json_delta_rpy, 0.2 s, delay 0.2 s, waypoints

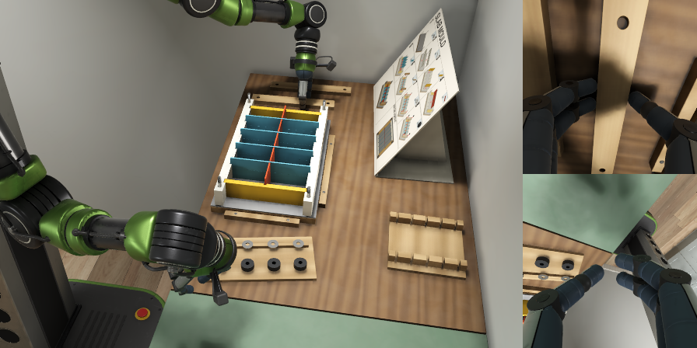R 494 -297 1001, -33 26 -91, -79 -60 12, 12, tips 0 -15 145, 12 14 146, -12 14 147. L 596 506 877, 0 0 -100, 3 -100 0, 34, tips 0 29 146, 12 -22 146, -12 -22 147. Base. Camera 731 -963 1833, -13 75 -64, 99 17 0

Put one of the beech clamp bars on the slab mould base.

{"right": {"position": {"x": 0.2, "y": 0.0, "z": 0.0}, "rotation": {"roll": 0.1, "pitch": 0.4, "yaw": 0.0}, "thumb": {"thumb_x": 0.0, "thumb_y": 0.4, "thumb_z": 0.0}, "index": {"index_x": 0.0, "index_y": -0.5, "index_z": -0.1}, "middle": {"middle_x": 0.0, "middle_y": -0.9, "middle_z": -0.4}}, "left": {"position": {"x": -0.4, "y": 1.5, "z": -3.0}, "rotation": {"roll": 1.1, "pitch": -0.1, "yaw": 0.1}, "grip": 0.11, "thumb": {"thumb_x": 0.0, "thumb_y": -17.7, "thumb_z": -5.7}, "index": {"index_x": 0.0, "index_y": 12.9, "index_z": -3.6}, "middle": {"middle_x": 0.0, "middle_y": 14.5, "middle_z": -3.8}}, "base": {"forward": -0.3, "left": -0.1, "turn_left": -0.1}}
